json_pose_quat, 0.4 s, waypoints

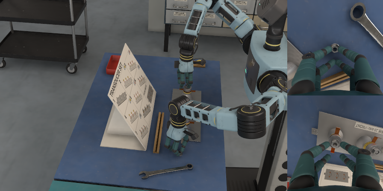R 388 -108 90, 0 -1 -100, -13 99 -1, 24, tips 19 -20 131, 19 20 131, -19 20 131, -19 -20 131. L 438 268 15, 0 0 -100, 61 79 0, 13, tips 18 14 131, 19 -15 131, -19 -6 128, -19 7 128. Base. Camera 565 1517 1164, 1 -82 -58, -100 -2 2
{"right": {"position": [0.388, -0.108, 0.090], "rotation": [0.001, 0.067, -0.998, 0.003], "gripper": 0.024, "thumb": [0.019, -0.020, 0.131], "index": [0.019, 0.020, 0.131], "middle": [-0.019, 0.020, 0.131], "ring": [-0.019, -0.020, 0.131]}, "left": {"position": [0.438, 0.268, 0.015], "rotation": [0.000, 0.322, 0.947, 0.001], "gripper": 0.013, "thumb": [0.018, 0.014, 0.131], "index": [0.019, -0.015, 0.131], "middle": [-0.019, -0.006, 0.128], "ring": [-0.019, 0.007, 0.128]}, "base": [0.000, 0.000, 0.000]}

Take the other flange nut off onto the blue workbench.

{"right": {"position": [0.388, -0.111, 0.090], "rotation": [0.002, -0.032, -0.999, 0.003], "gripper": 0.012, "thumb": [0.018, -0.014, 0.131], "index": [0.019, 0.015, 0.131], "middle": [-0.019, 0.015, 0.131], "ring": [-0.019, -0.016, 0.132]}, "left": {"gripper": 0.000, "thumb": [0.018, 0.005, 0.128], "index": [0.019, -0.003, 0.126], "middle": [-0.019, -0.002, 0.127], "ring": [-0.019, 0.004, 0.127]}}
